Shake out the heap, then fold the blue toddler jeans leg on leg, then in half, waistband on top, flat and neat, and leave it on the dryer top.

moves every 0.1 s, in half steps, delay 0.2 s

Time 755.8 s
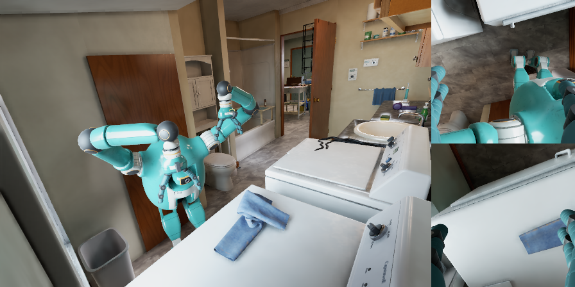C520 R454601407500600500587500549126t500425646i512574647m488574647e381546421 L506577496500600500413500451126t500575645i512426647m488426647e547556547

hold
B501502498
B505507492
B511514485
B516521478
B520527472
B523531468
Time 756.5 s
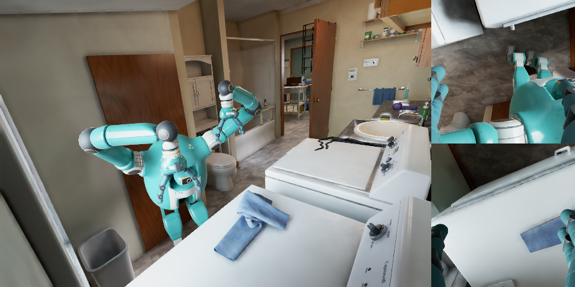C520 R454600406500600500589500546126t500425646i512574647m488574647e382546421 L509577493500600499411500454126t500575645i512426647m488426647e551556544

B525532466
B525532465
B523531467
B521528470
B518523475
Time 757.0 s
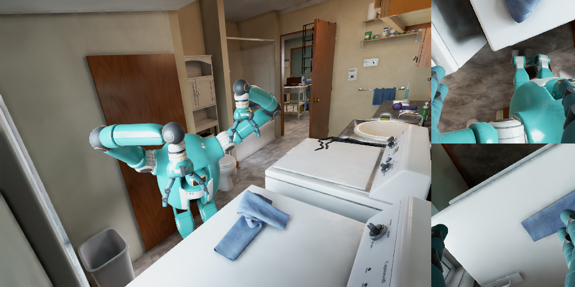C520 R461601398500600500594500535126t500425646i512574647m488574647e390546423 L526577478500600500406500465126t500575645i512426647m488426647e572556525

B513517481
B508511489
hold
hold
hold
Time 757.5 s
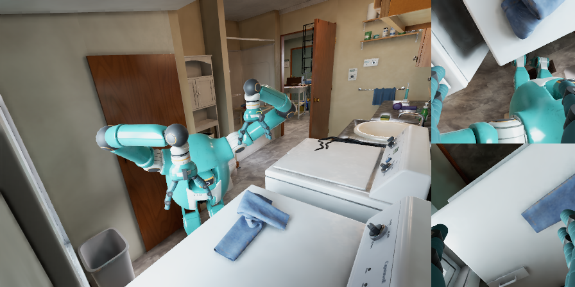C520 R464601394500600501596500528126t500425646i512574647m488574647e395546424 L535577468500600500404500472126t500575645i512426647m488426647e586556510

hold
hold
hold
hold
hold
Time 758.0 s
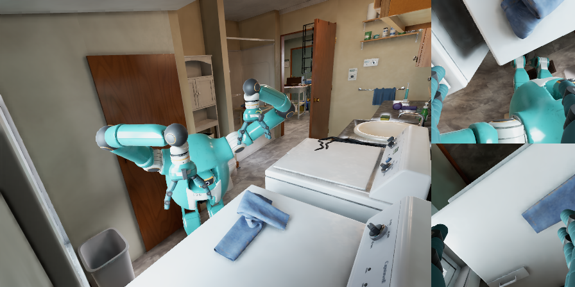C520 R463601394500600500596500528126t500425646i512574647m488574647e395546424 L535577469500600500404500472126t500575645i512426647m488426647e586556510

R500500500500496500500t500505500i500495500m500495500 L500502497500496500500t500495500i500505500m500505500
R503500500500492500500t500512500i500488500m500488500 L502506496500492500500t500488500i500512500m500512500
R506498500500488500500 L502510496500486500500t500488500i500512500m500512500e503508495
R507498502498484501500t500510499i500490499m500490499 L500512494500482500500t500490500i500511500m500511500e505510493
R507498502498480501500t500507499i500489499m500489499 L502516490500478500500t500493500i500511500m500511500
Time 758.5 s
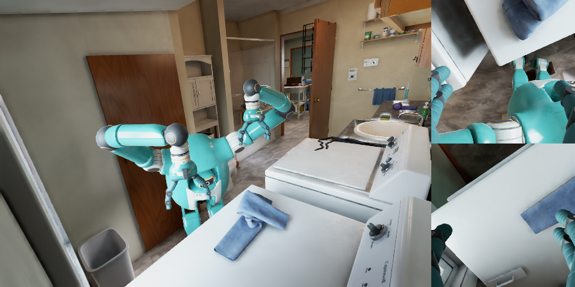C520 R464600394500600500595500532115t500433646i512565647m488565647e395546424 L535578468500600500405500468116t500567646i512434647m488434647e586556510

R507496502500476500500t500506500i500489500m500489500 L504518489500476500500t500494500i500511500m500511500
R510496502500474500500t500506500i500490500m500490500 L504520489500472500500t500495500i500511500m500511500
R511496504497470500500t500506500i500494500m500494500 L503522487500466500500t500494500i500511500m500511500
R511496504497468500500t500507500i500496500m500496500 L504524486500464500500t500493500i500511500m500511500
R510496502498466501500t500499500i500497500m500497500 L504526486500464500500t500492500i500511500m500511500
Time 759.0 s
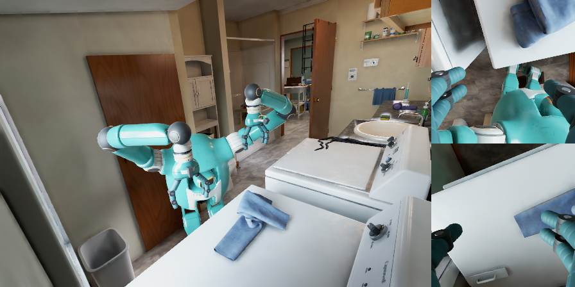C520 R466600395499600499586501552090t500444646i512550647m488550647e397547423 L535583466500600500416500446089t500556646i512450647m488450647e587558509

R513496503498466501500t500508501i500490500m500490500 L504526486500464500500t500491500i500505500m500505500
R513496503497466500500t500503500i500499500m500499500 L503524485500462500500t500491500i500504500m500504500
R513496503497466500500t500506500i500498500m500498500 L503524485500462500500t500491500
R511494504498466501500t500501499i500504500m500504500 L503526485499464498500t500501500i500503500m500503500
R511496504498466501500i500503500m500503500 L504526486499464498500t500492499i500510499m500510499
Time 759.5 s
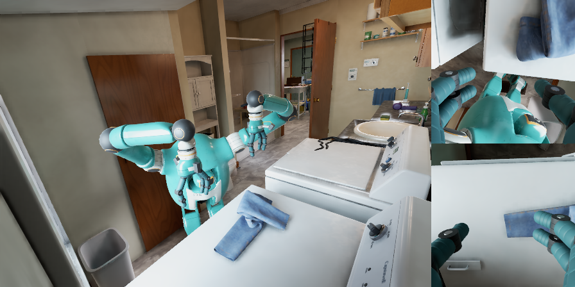C520 R469598395500600497565502576076t500451646i512544647m488544647e399548422 L536589462500600500440500420067t500545646i512461647m488461647e588560508

R511496504498466501500 L504526486500462500500t500498500i500501500m500501500e501500504
R511496504498466501500 L504526486500462500500t500488498i500507499m500507499
R513494503497466500500 L504524486500464500500t500499500i500496500m500496500
R513496503497466500500 L504526486500464500500
R513496503498468501500e508498501 L503526485500464500500
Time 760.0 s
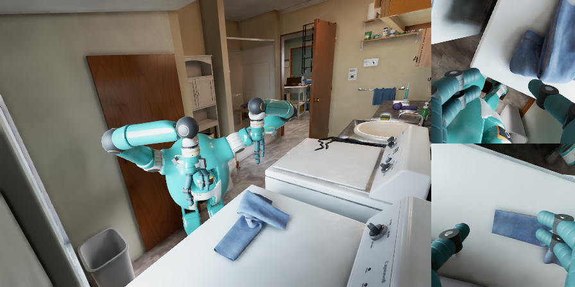C520 R472597396500600495537504593078t500452645i512547647m488547647e401549421 L537597458500600500471500404052t500536645i512467646m488467646e588561508

R511496504500466500500e508498501 L504526486500462500500t500502500
R511494504500466500500 L504524486500462500500
R511496504498466501500 L504524486499462498500
R513496503497466500500 L503524485499464498500
R513496503497466500500 L503526485500464500500
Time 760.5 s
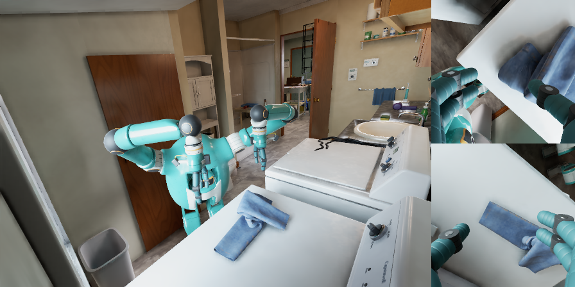C520 R475596397501600495506505600078t500452645i512547647m488547647e403549420 L538603454500600500506500400059t500539645i512463646m488463646e589562507

R510496502498466501500 L504526486500464500500
R510496502498466501500 L504526486498464501500
R513496503497466500500 L504526486500464500500
R513494503497468500500 L504524486500464500500e499498496
R510496502498470501500 L504522486500466500500e497496497
